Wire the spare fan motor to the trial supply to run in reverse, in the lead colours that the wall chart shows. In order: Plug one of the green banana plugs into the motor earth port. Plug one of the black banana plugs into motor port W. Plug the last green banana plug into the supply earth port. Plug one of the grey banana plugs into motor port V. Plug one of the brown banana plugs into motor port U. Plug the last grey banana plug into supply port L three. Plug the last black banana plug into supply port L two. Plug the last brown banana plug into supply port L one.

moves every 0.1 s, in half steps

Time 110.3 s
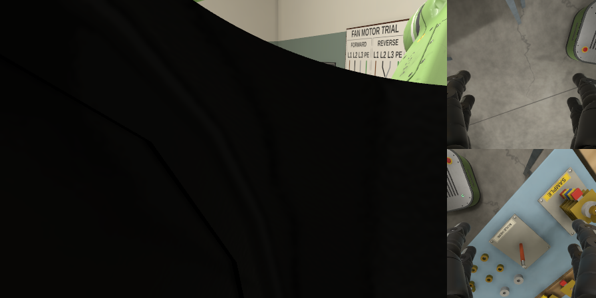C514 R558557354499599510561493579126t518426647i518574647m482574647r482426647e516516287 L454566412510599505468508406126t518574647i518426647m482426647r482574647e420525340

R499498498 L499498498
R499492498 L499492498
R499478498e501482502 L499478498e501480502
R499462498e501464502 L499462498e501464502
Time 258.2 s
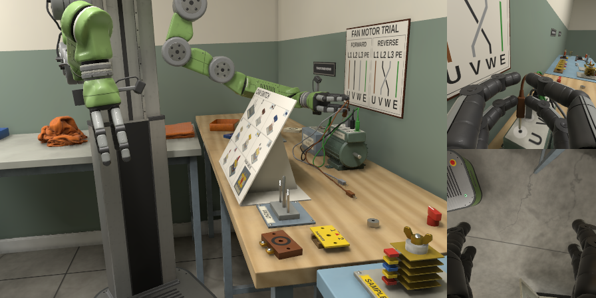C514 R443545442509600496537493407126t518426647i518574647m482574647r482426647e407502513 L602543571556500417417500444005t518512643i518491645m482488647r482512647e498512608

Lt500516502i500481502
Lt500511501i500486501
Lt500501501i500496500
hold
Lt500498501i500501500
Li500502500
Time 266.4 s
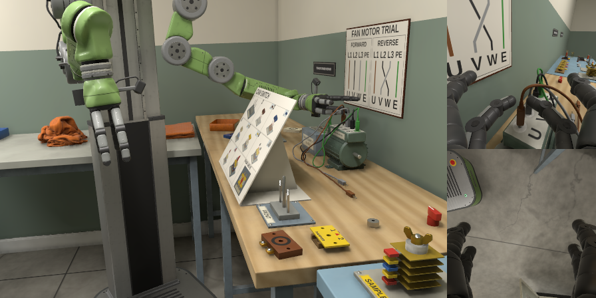C514 R443545442509600496537493407126t518426647i518574647m482574647r482426647e407502513 L602545571557500418418499443117t518567647i518434646m482488646r482512646e497512608

hold
Lm500515493r500485493
Lm500520490r500481491
Lm500520489r500480489
Lm500520489
hold
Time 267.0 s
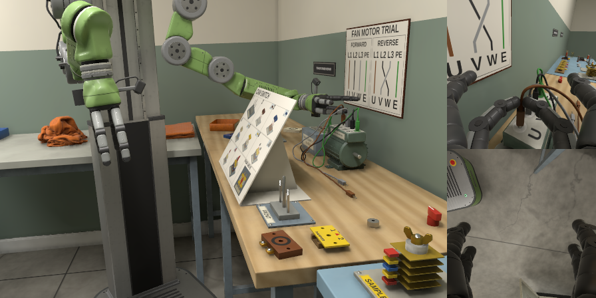C514 R443545442509600496537493407126t518426647i518574647m482574647r482426647e407502513 L602545571557500418418499443117t518567647i518434646m482492645r482509645e497512608

Lr500480489
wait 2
L498504501
L498512501
L497520500
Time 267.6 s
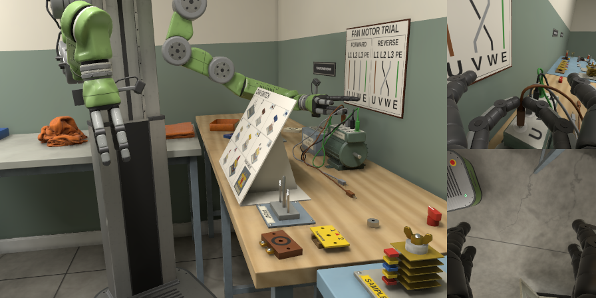C514 R442545442509599496537493407126t518426647i518574647m482574647r482426647e407502513 L602545571557499418418500443117t518567647i518434646m482492645r482509645e498512609

L496526501
L496532501
L497538500
L497538500
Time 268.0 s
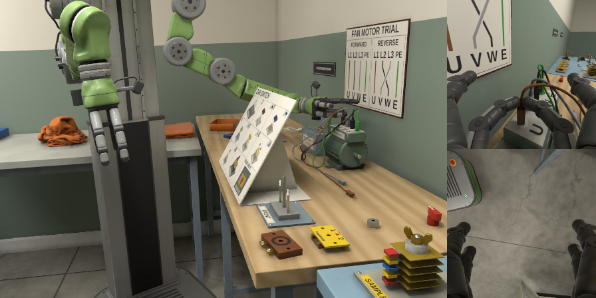C514 R442545442509599496537493407126t518426647i518574647m482574647r482426647e407502513 L602547571557498418418501443117t518567647i518434646m482492645r482509645e500514609

L496542501m500513494r500486494
L496538501m500519491r500482492
Lm500520489r500481490
Lr500480489
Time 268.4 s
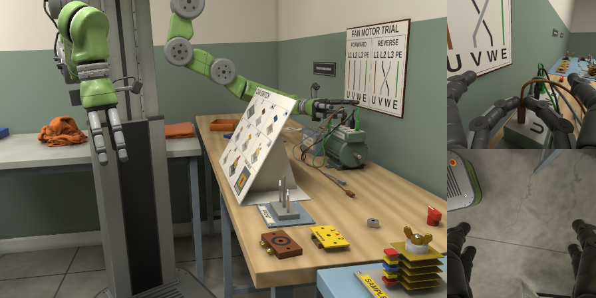C514 R441545442510599496537493407126t518426647i518574647m482574647r482426647e407502513 L602548571557497418418501443117t518567647i518434646m482492645r482510645e501514609

hold
L494534499m500520489
L494518499
L496504501
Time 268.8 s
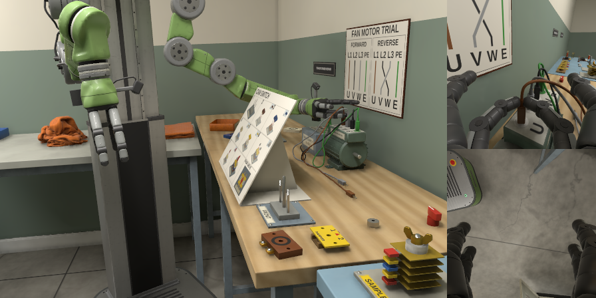C514 R442545442510599496537493407126t518426647i518574647m482574647r482426647e407502513 L602548571557498418418500443117t518567647i518434646m482492645r482509645e500514609

L496500501
Lm500510496
Lm500515493
Lm500520489
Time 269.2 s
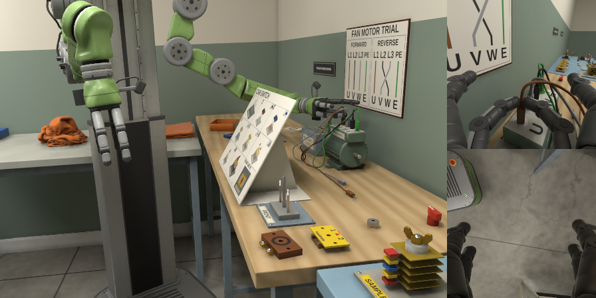C514 R443545442509600496537493407126t518426647i518574647m482574647r482426647e407502513 L602548571557499418418499443117t518567647i518434646m482491645r482509644e498514609

Lm500502496r500501498
Lm500490498r500510498
hold
Lm500490498r500510498
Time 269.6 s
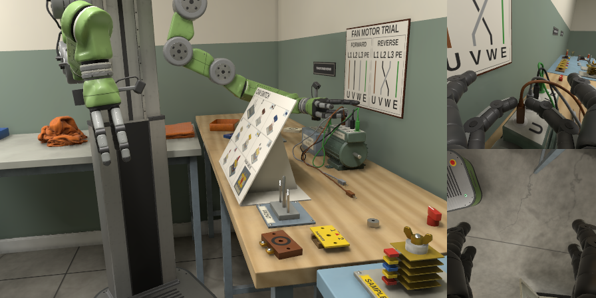C514 R443545442509600496537493407126t518426647i518574647m482574647r482426647e407502513 L602548571557499418418499443117t518567647i518434646m482485643r482515643e498514609

Lm500490501r500509501
Lm500496503r500504503
Lm500499504r500500504
Lm500502503
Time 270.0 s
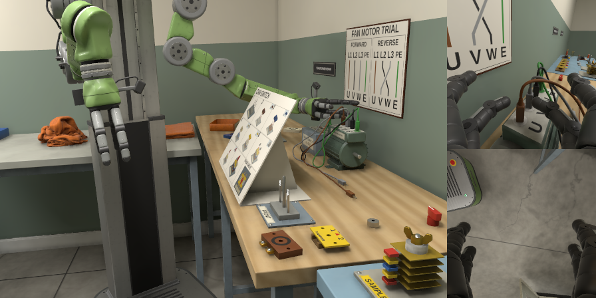C514 R442545442509600496537493407126t518426647i518574647m482574647r482426647e407502513 L602548571557500418418499443117t518567647i518434646m482477645r482522644e498514609

Lm500503501
hold
hold
L487496517t500490500i500503500m500502500r500499500
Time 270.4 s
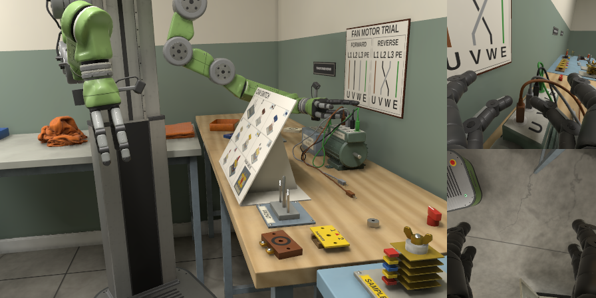C514 R443545442509600496537493407126t518426647i518574647m482574647r482426647e407502513 L602548571557500418418499443117t518567647i518434646m482480646r482520646e498514609

L476492532t500481499i500509500m500503500r500497500
L467490546t500478499i500512500
L464484546502502496500t500482499i500512500e480492507
L479458508506506481500t500486500i500512500e490490500
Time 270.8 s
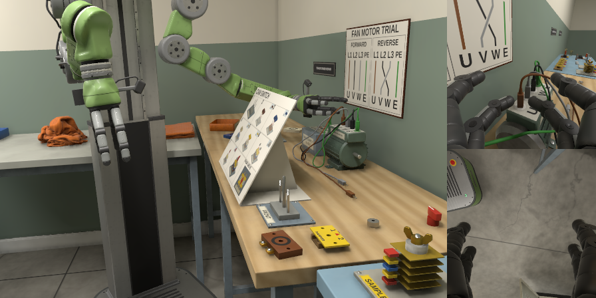C514 R442545442509600496537493407126t518426647i518574647m482574647r482426647e407502513 L595545580557499418418502443080t518543646i518447646m482483646r482517646e494513610

L500432463511510465500t500487500i500513500e501490492
L508426440517514455500t500488500i500512500e507492490
L509428434521514450500t500488500i500512500e509492488
L504436435522512449500t500489500i500512500
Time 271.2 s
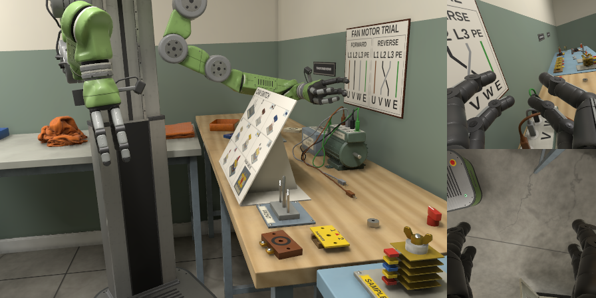C514 R443545442509600496537493407126t518426647i518574647m482574647r482426647e407502513 L597532569549494413418531452054t518529646i518459646m482483646r482517646e495511608

L501446437525510449500t500489500i500512500
L497458442527510453500t500496500i500512500
L495466442529508451500t500496500i500512500
L493474443530508453500t500497500i500512500
